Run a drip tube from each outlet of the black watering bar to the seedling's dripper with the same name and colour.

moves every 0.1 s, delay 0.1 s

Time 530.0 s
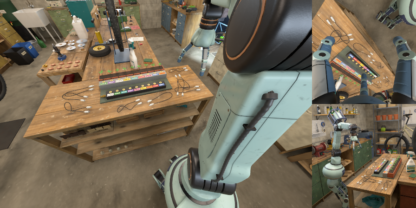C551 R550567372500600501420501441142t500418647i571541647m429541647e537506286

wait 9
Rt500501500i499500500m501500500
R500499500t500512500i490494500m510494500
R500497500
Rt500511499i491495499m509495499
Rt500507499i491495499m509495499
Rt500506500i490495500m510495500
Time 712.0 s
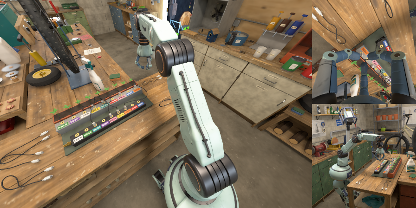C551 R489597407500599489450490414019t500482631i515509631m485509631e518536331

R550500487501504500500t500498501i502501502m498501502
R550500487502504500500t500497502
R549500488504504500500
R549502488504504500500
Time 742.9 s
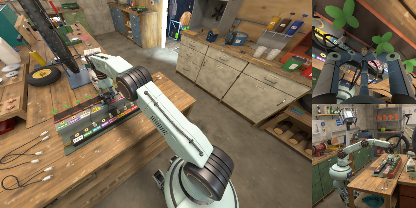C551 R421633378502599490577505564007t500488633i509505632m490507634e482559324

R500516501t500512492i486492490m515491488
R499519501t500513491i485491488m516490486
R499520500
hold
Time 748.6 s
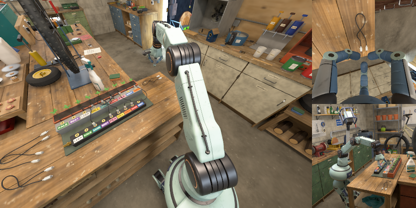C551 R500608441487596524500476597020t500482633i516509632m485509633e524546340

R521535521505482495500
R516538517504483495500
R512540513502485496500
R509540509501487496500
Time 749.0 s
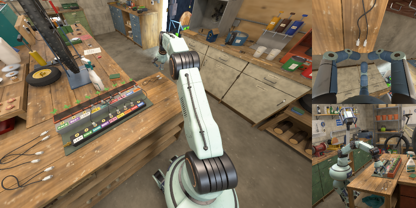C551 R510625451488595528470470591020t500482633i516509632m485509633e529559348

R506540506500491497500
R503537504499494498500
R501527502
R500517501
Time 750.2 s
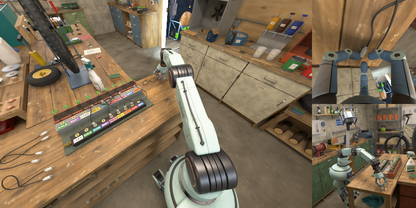C551 R511651455488596525458472587020t500482633i516509632m485509633e529578355

R498512503t500505500i496498500m504497500
R498508501m503498502
Rt500505500i496498500
Rt500500499i501500500m501499503
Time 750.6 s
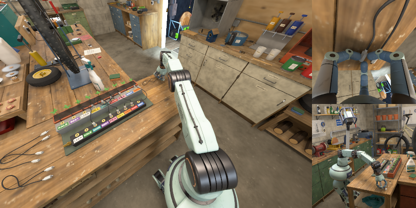C551 R511654457488596526458472586014t500484633i514508633m489507629e529582356

Rt500501499i500499500m496501504
Rt500503498i497497498m497500503
Rt500505497i494495496m499499502
hold
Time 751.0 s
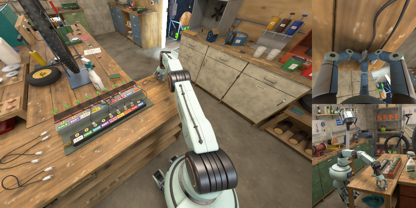C551 R511654457488596526458472586012t500484633i513509633m492506628e529582356

hold
Ri498494498
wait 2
R500506499
R501506496
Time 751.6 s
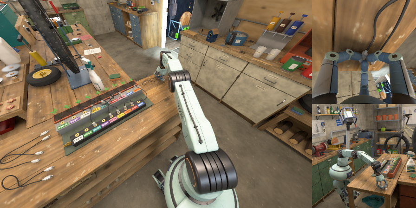C551 R511654457488596526458472586009t500485633i510509632m493505627e529582356

R502506492
R503505485i499492497m497500503
R504505478
R505504475
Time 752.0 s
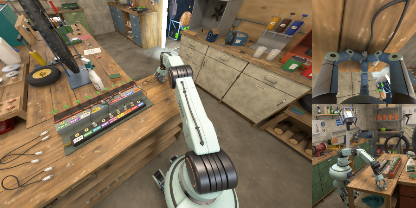C551 R512654451488596526458471586009t500485632i510510631m494506627e529569352

R505504475
R504504480
R502504487
R501504493
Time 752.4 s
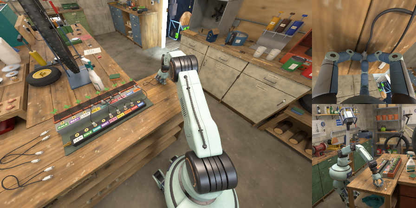C551 R513654444488596526458471586009t500485633i511510631m494506627e529560349

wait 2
Ri499494498
Rt500501499i500498499m499500501
Rt500499500i501501500m499501500
Rt500496500i503502500m497502500
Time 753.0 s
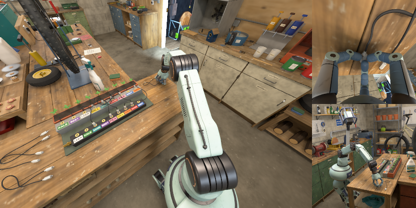C551 R513654443488596526458472586009t500485632i511510631m494506627e529559348

Rt500494500i505502500m495502501
hold
Ri502501500
Rt500496501m497501502
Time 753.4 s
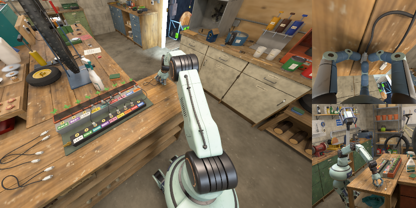C551 R513654443488596525458472586017t500482631i515512631m491508626e529559348

Rm497501502
Rt500496502
R500501499m497501502
R501495499
R501488499500499500500t500497502m498501502
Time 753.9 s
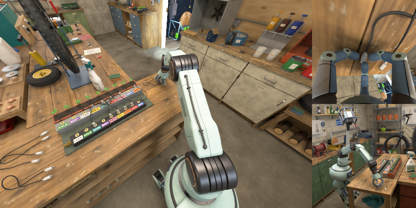C551 R513654443488596525458472587021t500479632i515512631m488509627e529559348

R500480500501494497500t500500501i501499501m499500502
R499477500501488493500t500502500i502499501m497501503
R499483499501482488500t500502499i502498501m497501503
R499489499501477485500m497501503
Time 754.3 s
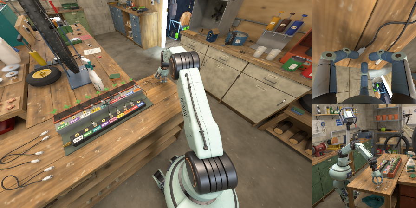C551 R513645443494597525441476578023t500479633i516511632m485510630e527555346

R499493500500476484500i501499501m497500502
R498495499499476484500m498500501
R497496499499475483500i501500500
R497496499499475483500
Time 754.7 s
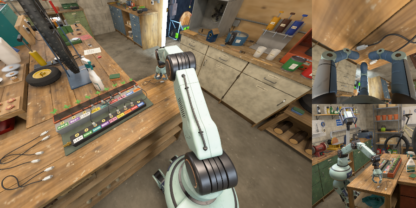C551 R513643442506597524416492554024t500479633i517510633m483510632e524555346

R497497498498477483500
R496497498497477483500
R495497497496477482500
R494498497495477482500
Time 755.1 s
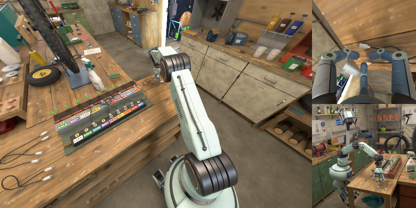C551 R512641442522594526404517521025t500479633i518510632m483510632e519556345

R494499496494477482500
R494500496494478482500
R494499496494479481500
R492500495493479481500
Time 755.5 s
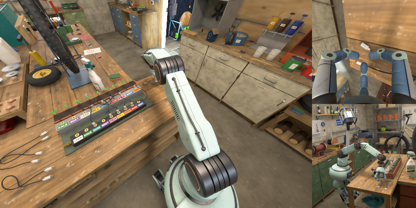C551 R510641440538588528411543485025t500479633i518510632m483510632e513559344

R492501495493481483500
R493503495493483485500
R494507496496490490500
R496510497
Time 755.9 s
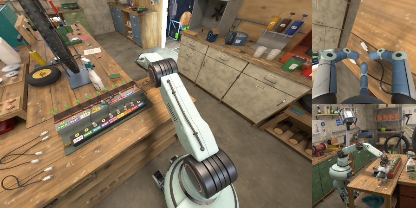C551 R507642438551580532432560457025t500479633i518510632m483510632e507562343

R497506499
R499502500
hold
hold
R505502502500501500500
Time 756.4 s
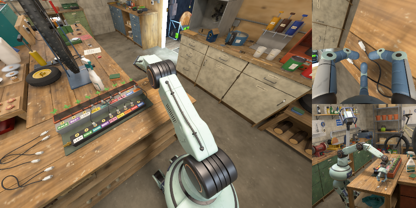C551 R506643438551580532432560458025t500479633i518510632m483510632e506563343

R510504506500502501500
R517508511500505501500
R521511514499507501500
R515517511499507501500
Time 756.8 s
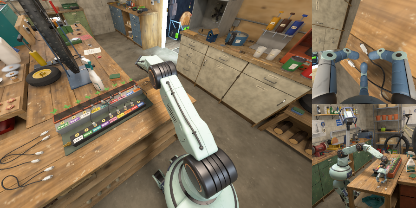C551 R510645440552580530430560460025t500479633i518510632m483510632e508566345

R506520505500505500500
R501517501
R499511500t500505500i496498500m504498500
R499506500
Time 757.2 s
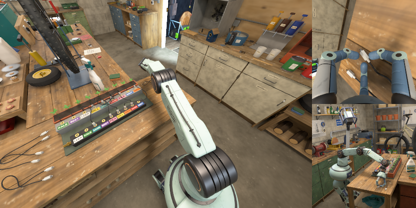C551 R514653443553581525427559465025t500479633i518510632m483510632e509576349

R500504500t500505500i496498500
R500504500t500504500i496498500m504498500
R501504500t500504500i496498500m504499500
R501505500500501500500t500504500i496499500m504499500
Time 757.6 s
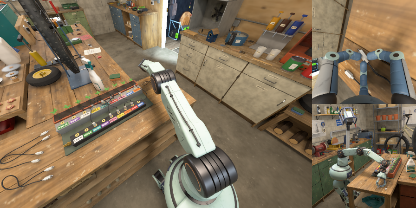C551 R514654443553581526427559465015t500485633i514507632m486507632e509577349

Rt500499500i495499500m502500500
R501503500t500501499i497500498m503499498
R501499500t500503498i495499497m505498497
R501490500i496499497
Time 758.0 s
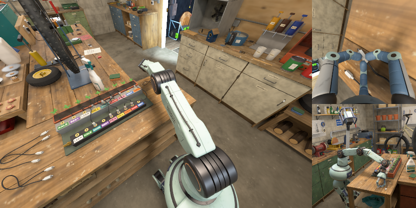C551 R514654443553581526427559466011t500485632i512505633m487506633e509578349

R501480500m506498496
R500471500i495498496m507498495
R500468500t500502499i494498496m508497495
R500474500i493497495
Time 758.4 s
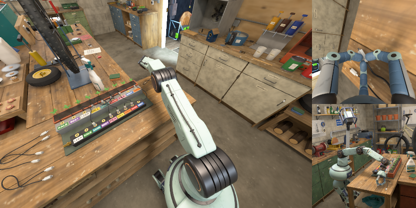C551 R514645443553581525427559466009t500488631i512505632m488506632e510572348

R500483500t500503499m509497494
R500492500t500504498i491496495m510496494
R500497500t500505498i490496494m510496493
Rt500505497i489495493m511495492
